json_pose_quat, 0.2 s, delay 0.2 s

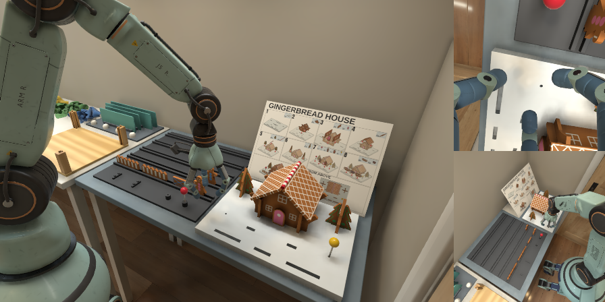R 259 -277 118, -1 -1 -100, 90 -43 0, 53, tips 0 -34 146, 30 17 147, -30 17 147. Base. Camera -267 -554 573, 81 33 -49, 39 -92 1
{"arm": {"position": [0.259, -0.277, 0.118], "rotation": [0.002, 0.846, 0.533, -0.004], "gripper": 0.053, "thumb": [0.000, -0.034, 0.146], "index": [0.030, 0.017, 0.147], "middle": [-0.030, 0.017, 0.147]}, "base": [0.000, 0.000, 0.000]}

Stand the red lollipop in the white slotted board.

{"arm": {"position": [0.276, -0.196, 0.107], "rotation": [0.000, 0.890, 0.456, -0.001], "gripper": 0.052, "index": [0.029, 0.017, 0.146], "middle": [-0.029, 0.017, 0.147]}}
